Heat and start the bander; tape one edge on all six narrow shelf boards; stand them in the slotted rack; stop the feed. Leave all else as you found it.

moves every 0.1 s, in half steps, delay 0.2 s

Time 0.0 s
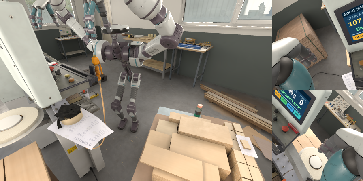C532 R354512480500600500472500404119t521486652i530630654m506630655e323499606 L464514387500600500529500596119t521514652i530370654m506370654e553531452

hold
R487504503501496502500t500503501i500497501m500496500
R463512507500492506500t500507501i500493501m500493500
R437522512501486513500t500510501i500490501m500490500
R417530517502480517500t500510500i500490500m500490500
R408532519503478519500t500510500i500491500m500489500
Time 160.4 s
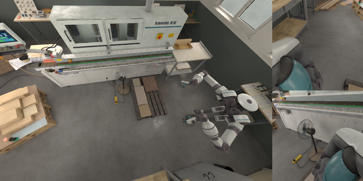C563 R705826429449575457437502578000t530555600i526561654m509554593e834818501 L698825299474587542566485573000t530445600i526440654m509445593e805814212

B479523534
B481521531
B483519528
B485517525
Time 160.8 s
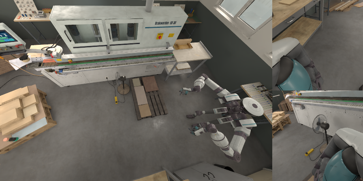C563 R707826397454574452429502571000t530555600i526561654m509554593e827818482 L714825267469587539558485580000t530445600i526440654m509445593e829814192

B486515521
B488512518
B491510515
B493508512
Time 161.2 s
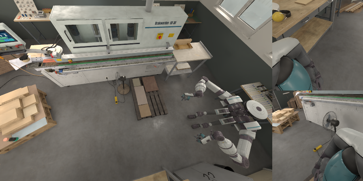C563 R710826376457575449425502566000t530555600i526561654m509554593e825818470 L726825246467587537552485584000t530445600i526440654m509445593e845814180

B495506508
B497503505
hold
hold
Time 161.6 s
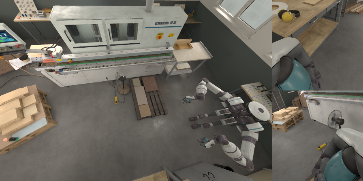C563 R712826366459575447422502563000t530555600i526561654m509554593e824818465 L732825237466587536550485585000t530445600i526440654m509445593e851814176

hold
hold
hold
hold
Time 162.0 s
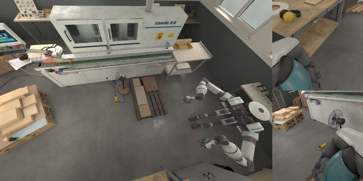C563 R712826366459574447422502563000t530555600i526561654m509554593e824818465 L732825237466587535550485585000t530445600i526440654m509445593e851814176

hold
hold
hold
B503500500
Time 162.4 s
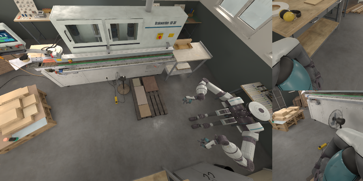C563 R712826366459574447422502563000t530555600i526561654m509554593e824818465 L732825237466587535550485586000t530445600i526440654m509445593e851814176

B508500500
B513500500
B517500500
B522500500
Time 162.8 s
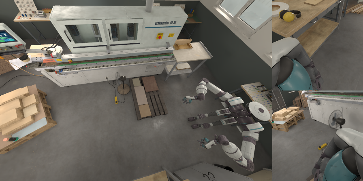C563 R710826366459574447422502563000t530555600i526561654m509554593e821818465 L730824237466587535550485586000t530445600i526440654m509445593e849814176

B527500500
B532500500
B536500500
B541501500
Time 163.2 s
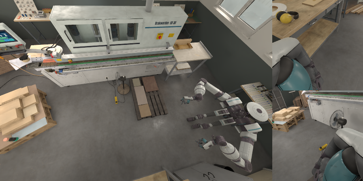C563 R701826364459574447422502563000t530555600i526561654m509554593e811818463 L721824235466587535550485586000t530445600i526440654m509445593e838814173

B545501500
B549500500
B552500500
B555500500
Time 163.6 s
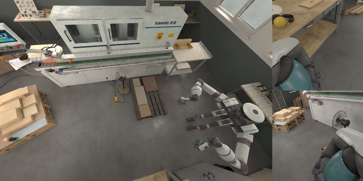C563 R684826360459574447422502563000t530555600i526561654m509554593e793818459 L704825231466587535550485586000t530445600i526440654m509445593e821814170

B559500500
B563500500
B566501500
B568501500
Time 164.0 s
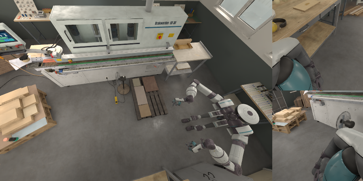C563 R661826355459574447422502563000t530555600i526561654m509554593e769818454 L682824226466587535550485586000t530445600i526440654m509445593e797814165

B570501500
B572500500
B574500500
B576500500
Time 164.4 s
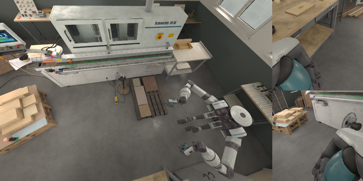C563 R633826349459574447422502563000t530555600i526561654m509554593e741818448 L653825220466587535550485586000t530445600i526440654m509445593e769814158

B578501500
B578501500
B579500500
B579500500
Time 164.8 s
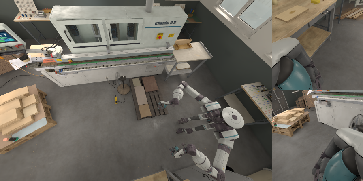C563 R602826343459574447422502563000t530555600i526561654m509554593e710818441 L622825213466587535550485586000t530445600i526440654m509445593e737814152

B579500500
B579501500
B578501500
B577501500
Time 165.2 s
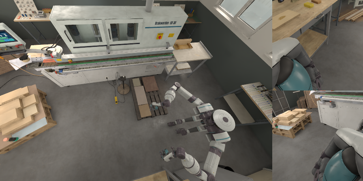C563 R570826336459574447422502563000t530555600i526561654m509554593e678818434 L590825207466587535550485586000t530445600i526440654m509445593e705814145

B576500500
B575500500
B573500500
B571501500
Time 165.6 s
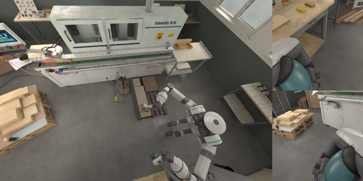C563 R539826329459575447422502563000t530555600i526561654m509554593e647818427 L559825200466587535550485586000t530445600i526440654m509445593e674814138

B568501500
B565500500
B562500500
B560500500
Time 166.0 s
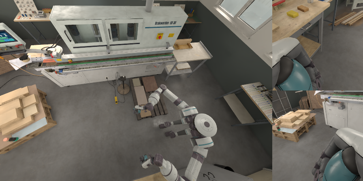C563 R507826322459575447422502563000t530555600i526561654m509554593e619818421 L527825193466587535550485585000t530445600i526440654m509445593e646814132

B557500500
B553500500
B549501500
B545501500
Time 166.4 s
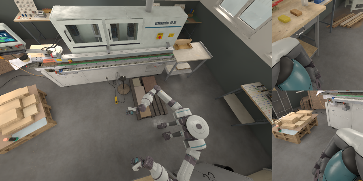C563 R483827317459575447422502563000t530555600i526561654m509554593e595818416 L504825188466587535550485586000t530445600i526440654m509445593e623814127

B541500500
B536500500
B532500500
B527500500
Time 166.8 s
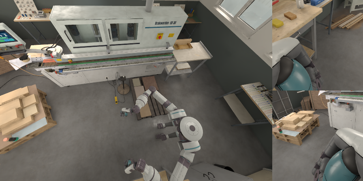C563 R468826314459575447422502563000t530555600i526561654m509554593e579818413 L489825184466587535550485585000t530445600i526440654m509445593e606814123

B523500500
B518500500
B513500500
B508500500
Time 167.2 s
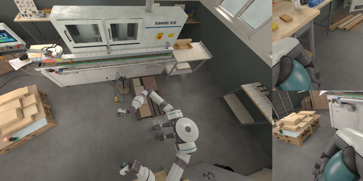C563 R458826311459575447422502563000t530555600i526561654m509554593e569818411 L478825182466587535550485585000t530445600i526440654m509445593e596814121

hold
B503500500
B506500500
B512500500
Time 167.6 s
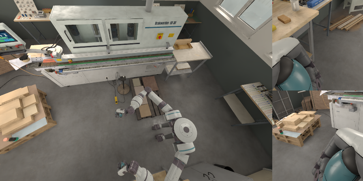C563 R455826311459575447422502563000t530555600i526561654m509554593e567818410 L475825182466587535550485585000t530445600i526440654m509445593e594814121

B517500500
B522500500
B526500500
B531500500
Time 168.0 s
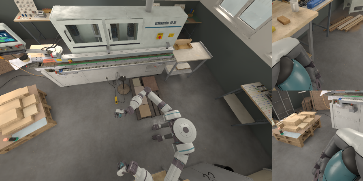C563 R450826310459574447422502563000t530555600i526561654m509554593e560818409 L470825181466587535550485586000t530445600i526440654m509445593e588814120

B535500500
B540500500
B544500500
B548500500
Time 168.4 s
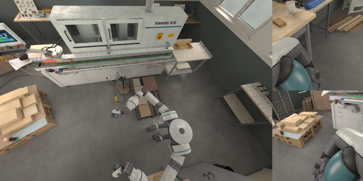C563 R438826307459574447422502563000t530555600i526561654m509554593e547818406 L458824178466587535550485586000t530445600i526440654m509445593e574814117

B551500500
B555500500
B559500500
B562500499
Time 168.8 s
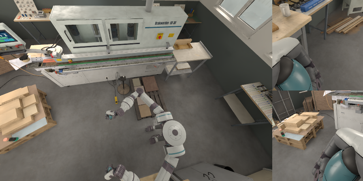C563 R417826303459574447422502563000t530555600i526561654m509554593e526818402 L438825174466587535550485586000t530445600i526440654m509445593e554814112

B565500499
B568500500
B570500500
B572500500
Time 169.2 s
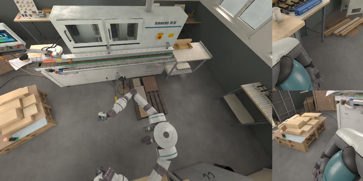C563 R392826298459574447422502563000t530555600i526561654m509554593e500818396 L412825169466587535550485585000t530445600i526440654m509445593e527814107

B574500499
B576500500
B577500500
B578500500
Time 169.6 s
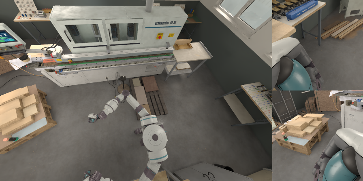C563 R362826292459574447423502563000t530555600i526561654m509554593e470818390 L382825163466587535550485585000t530445600i526440654m509445593e497814101

B579500499
B579500499
B579500500
B579500500
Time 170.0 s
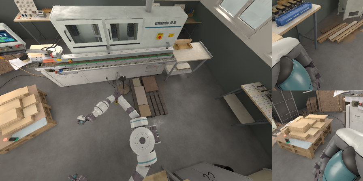C563 R331826286459574447423502563000t530555600i526561654m509554593e439818384 L350825157466587535550485585000t530445600i526440654m509445593e465814094

B579500500
B578500500
B576500500
B574500499
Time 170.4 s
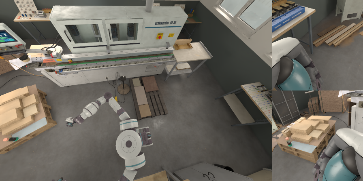C563 R298826279459574447423502563000t530555600i526561654m509554593e407818377 L318825150466587535550485585000t530445600i526440654m509445593e433814088

B573500499
B571500500
B569500500
B567500500
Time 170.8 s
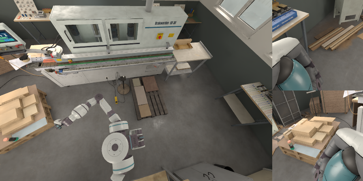C563 R268826273459574447423502563000t530555600i526561654m509554593e377818371 L288825144466587535550485585000t530445600i526440654m509445593e403814082

B564500500
B560500500
B557500500
B553500499
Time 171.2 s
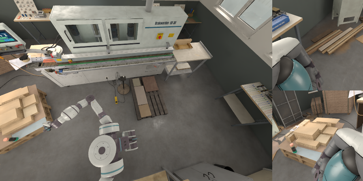C563 R241826268459575447423502563000t530555600i526561654m509554593e351818366 L261825139466587535550485585000t530445600i526440654m509445593e377814077

B550500500
B546500500
B542500500
B537500499
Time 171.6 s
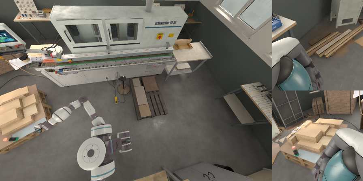C563 R220826264459575447423502563000t530555600i526561654m509554593e330818362 L240825134466587535550485585000t530445600i526440654m509445593e356814072

B533500500
B528500500
B524500500
B519500500
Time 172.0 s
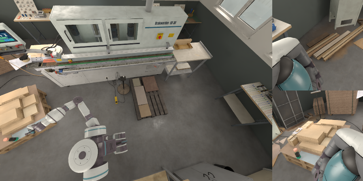C563 R205826261459575447423502563000t530555600i526561654m509554593e316818359 L225825132466587536550485585000t530445600i526440654m509445593e342814070

B514500500
B509500500
hold
hold
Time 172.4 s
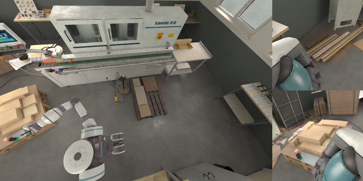C563 R198827259459575447423502563000t530555600i526561654m509554593e310818358 L217825130466587536550485585000t530445600i526440654m509445593e336814068

hold
B501500500
B504501499
B508502497
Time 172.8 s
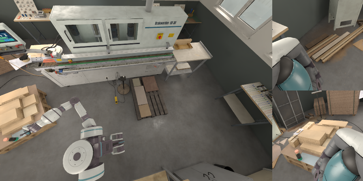C563 R198826259459574447423502563000t530555600i526561654m509554593e310818358 L218825130466587536550485585000t530445600i526440654m509445593e336814068

B512503494
B516503493
B521504491
B526506489
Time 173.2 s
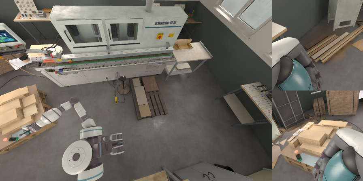C563 R195826260458574448423502564000t530555600i526561654m509554593e308818357 L213825131466587536551485585000t530445600i526440654m509445593e330814068

B530507487
B534508485
B537508484
B541509482
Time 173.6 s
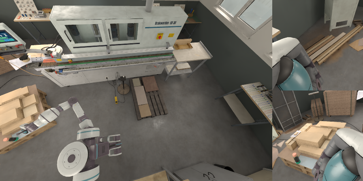C563 R186826263457574449426502567000t530555600i526561654m509554593e302818356 L200825133468587537554485583000t530445600i526440654m509445593e313814066

B545509480
B549510478
B553511477
B556512476
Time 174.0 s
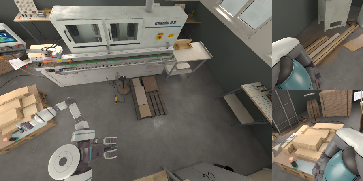C563 R173826269454574452429502571000t530555600i526561654m509554593e292818356 L179824138469587539558485580000t530445600i526440654m509445593e287814065

B559513475
B561513474
B564513472
B567513471
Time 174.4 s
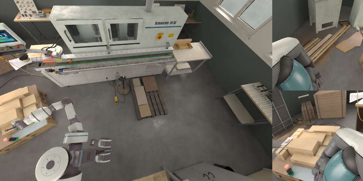C563 R154826277451574455434502575000t530555600i526561654m509554593e280818355 L152825146472587541564485576000t530445600i526440654m509445593e254814066

B569514470
B571515469
B573515468
B574515468
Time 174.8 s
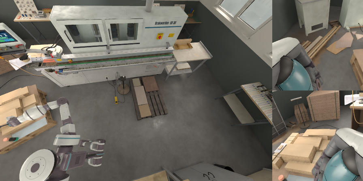C563 R134826288447574459441502581000t530555600i526561654m509554593e265818356 L120825158476587543570485570000t530445600i526440654m509445593e214814070

B575515467
B577515466
B578516466
B578516467
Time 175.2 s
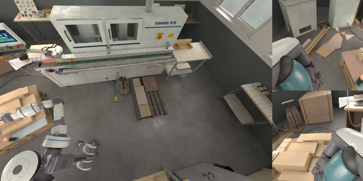C563 R112826303443574465449502586000t530555600i526561654m509554593e249818358 L087825175480587545576485563000t530445600i526440654m509445593e171814078

B578516467
B578515466
B577515466
B577515466
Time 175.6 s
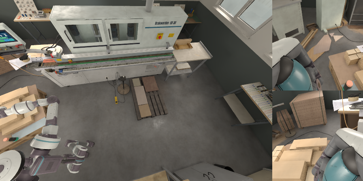C563 R088826322440574471459502591000t530555600i526561654m509554593e233818362 L049825198485587547583485554000t530445600i526440654m509445593e128814091

B576516467
B575516467
B573515468
B572514469
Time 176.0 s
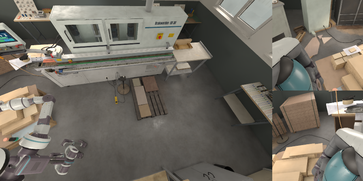C563 R072826340438574476467502594000t530555600i526561654m509554593e217818367 L022825219489587548587485547000t530445600i526440654m509445593e087814107

B570514470
B568514470
B566514471
B563513473
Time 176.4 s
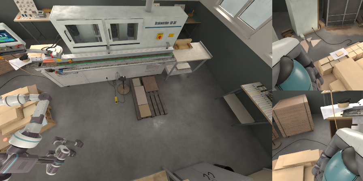C563 R056826359436574482475502597000t530555600i526561654m509554593e204818373 L000825243494587549591485539000t530445600i526440654m509445593e051814126

B560513474
B557512475
B554511476
B551510478
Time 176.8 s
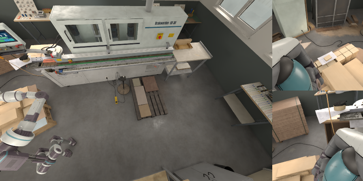C563 R043826379434575488484502599000t530555600i526561654m509554593e192818379 L000825269498587549594485531000t530445600i526440654m509445593e021814145

B547510480
B544510481
B540509483
B536508484
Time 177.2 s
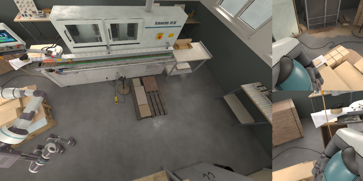C563 R035827393434575491489502599000t530555600i526561654m509554593e183818385 L000825286501587549595485526000t530445600i526440654m509445593e000814161

B531507486
B527506488
B523505490
B519504492
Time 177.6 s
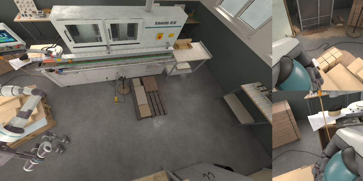C563 R029827403434575494493502600000t530555600i526561654m509554593e178818389 L000825301503587549596485522000t530445600i526440654m509445593e000814173

B514503494
B509502496
B505501498
hold
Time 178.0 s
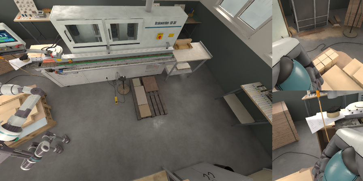C563 R027827409434575495496502600000t530555600i526561654m509554593e175818391 L000825308504587549597485520000t530445600i526440654m509445593e000814179

hold
hold
hold
hold
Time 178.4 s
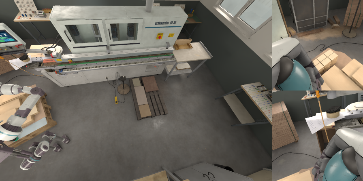C563 R027826409433574496496502600000t530555600i526561654m509554593e175818391 L000825309504587549597485519000t530445600i526440654m509445593e000814179

R501524485500502500500 L498526488500502500500
R504548467 L496552474
R506574449500504500500 L494580462500504500500
R508586442500506500500 L491590454500506500500e512538435
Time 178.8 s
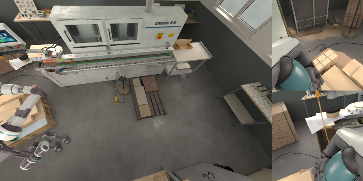C563 R027829407433574496496502600000t530555600i526561654m509554593e176820391 L000828307504587549597485519000t530445600i526440654m509445593e000817176

R509596438500506500500 L491602453500506500500e515536430
R509594438500504500500e501528496 L492600450502506499500e517536431
R508594436500504500500e495530497 L493604452500506500500e521538436
R508594436500506500500e491534497 L490600451500506500500e522534438
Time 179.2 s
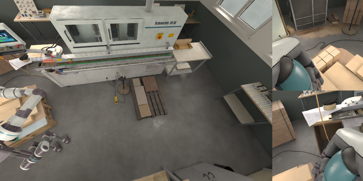C563 R029847396433574499500502600000t530555600i526561654m509554593e177826390 L000847298506587549598485515000t530445600i526440654m509445593e000825162

R508598436499506498500e485540494 L493602452500506500500e522530440
R507596439499504498500e483544493 L492602450500506500500e523528442
R507594439500504500500e481546494 L493602452500506500500e524524446
R508596436500506500500e479550492 L493602452501506497500e524524450
